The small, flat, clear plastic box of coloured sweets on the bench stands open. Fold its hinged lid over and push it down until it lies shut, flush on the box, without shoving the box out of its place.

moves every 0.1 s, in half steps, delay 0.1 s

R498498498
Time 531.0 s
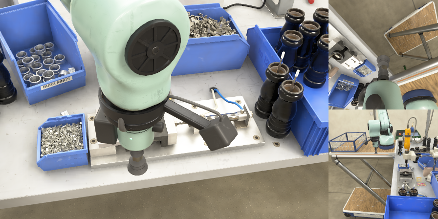C544 R492590318500600500481500402040e432469306

R493504512496502498500
R486516537488506495500
R475526559480512491500
R463530576475514487500
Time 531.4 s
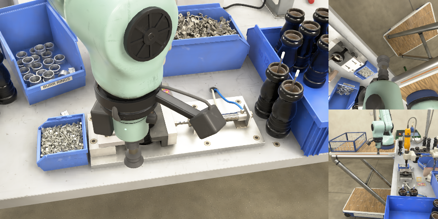C544 R490594326504599490476492403040e433469314

R456530586471514485500
R452530588471514483500
R450530588473510481500
R450528588475504479500e500524586
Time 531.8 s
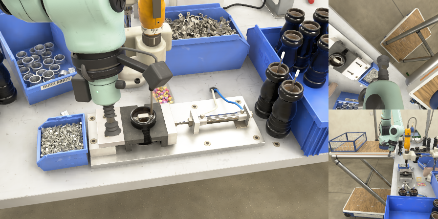C544 R480601345514594469465475410040e432472335

R452528588477496477500
R452528588481490477500
R458530584487482477500
R467530575491476478500
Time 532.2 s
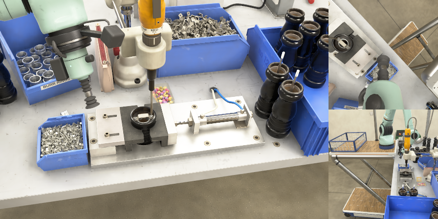C544 R470608365533584457467467411040e431479354

R477528565493472480500
R484526555495468482500
R492526548497466484500e500530542
R498526542499466486500
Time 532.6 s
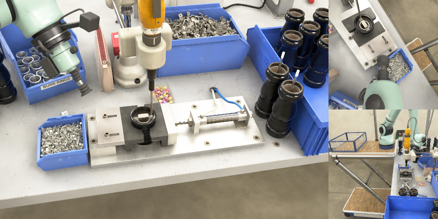C544 R466614379554576464484467407040e429486367

R506526538499466488500
R509526534497466488500
R515526529497466488500
R519526525498464490500
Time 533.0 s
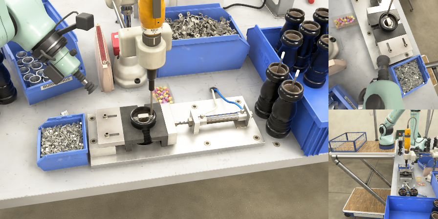C544 R468621387568570478506465406040e431494374

R525526523498466490500
R529528519496468490500
R527524513496474494500
R524516509496480496500
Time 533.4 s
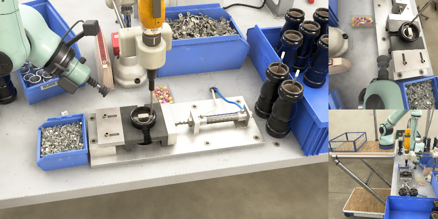C544 R474627391576564493525461411040e437501378

R516510505498486496500
hold
hold
hold
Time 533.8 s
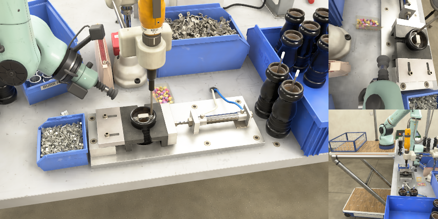C544 R477629392577563497530459414040e439503379

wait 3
R498494496
hold
hold
R502498500
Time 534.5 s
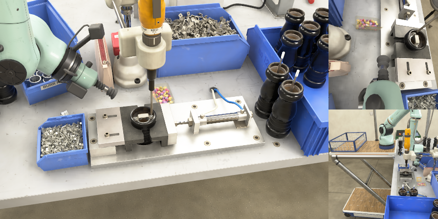C544 R476628392577563497530459414040e439503379

R514498507498490494500
R527500515498480490500
R535500520497474488500
R541500522497472484500
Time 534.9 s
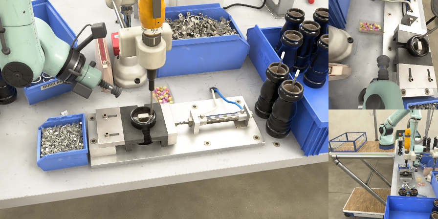C544 R481629395580559504536457417040e441506379

R539502522497472486500
R537502522497476488500
R533500519498486492500
R527498515
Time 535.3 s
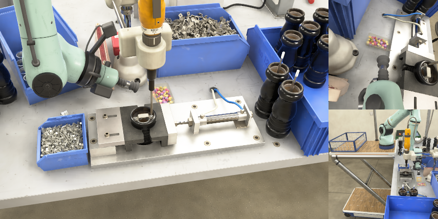C544 R490629400584551518546450426040e445510380

R520498509500498500500
R516496503
R514492501
R512488499
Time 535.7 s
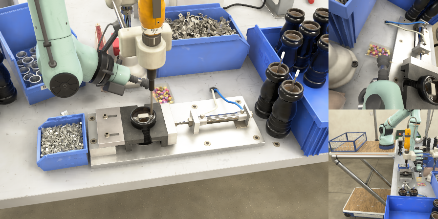C544 R494629402584551519547450427040e447510379

R514488499e509494488
R516490499502500500500
R518492499
R516494501502502502500
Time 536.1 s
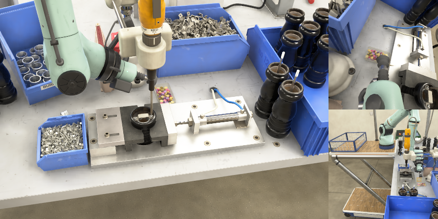C544 R498628403584551519547450427040e449509376

R518498501
R520504501
R520508501502500502500
R518510499
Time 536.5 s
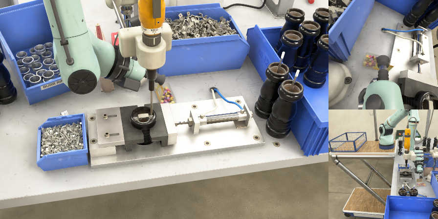C544 R503628404583552519547452426040e451510376

R516512499
R514514497502502502500
R510514498
R508516498
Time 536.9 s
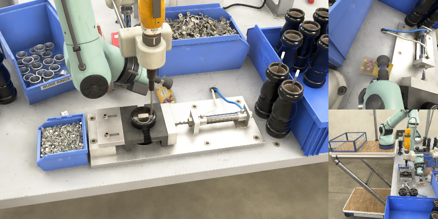C544 R506632404583553519547453425040e454514376

R504518498
R500516498
R498516498
R498516498
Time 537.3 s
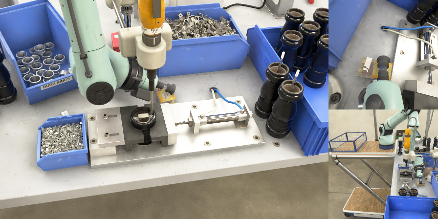C544 R507636404583553519547453425040e455517377

R498514498
R496516496500500502500
hold
hold
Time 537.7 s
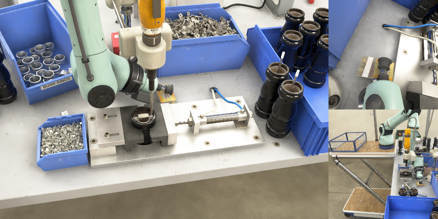C544 R508637404583553519547454425040e456518377

hold
hold
hold
R488494495
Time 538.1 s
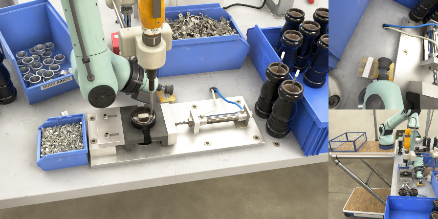C544 R508637404582553519547454425040e456518377

R480478491
R465474487
R447476484
R429480477500510502500
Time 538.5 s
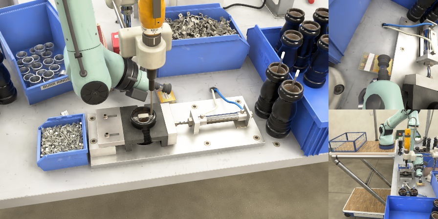C544 R502634402582554519548454425040e452513377

R419482470500520506500
R421484469500524510500e462470506
R431484469501526512500
R439484471503526512500
